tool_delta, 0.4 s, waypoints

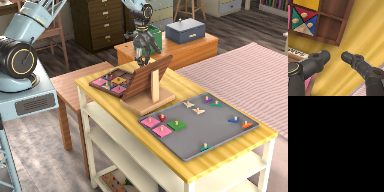R -33 868 1810, 0 100 0, 45 0 89, 21, tips 0 -23 175, 30 126 156, 0 20 178, -30 126 156. Base. Camera 983, -2 51 86, 100 4 0

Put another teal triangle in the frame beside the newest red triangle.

R351531510500500526499t500500500i500502498m500500500r500502497
